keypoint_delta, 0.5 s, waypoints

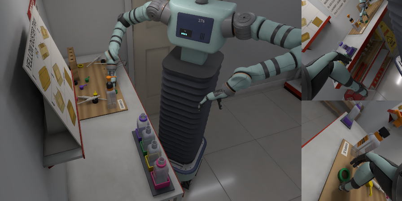R -216 838 1088, 0 100 0, -3 0 -100, 61, tips 13 2 105, 18 76 105, 3 76 105. L 290 697 765, 0 100 0, 100 0 4, 81, tips 13 10 103, 18 -89 104, 3 -90 105. Base. Camera 879, 1 65 76, 100 -1 0

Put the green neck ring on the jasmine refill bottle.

R500518500500500485500500515t500507500i500491500m500491500 L500500500 B500500500
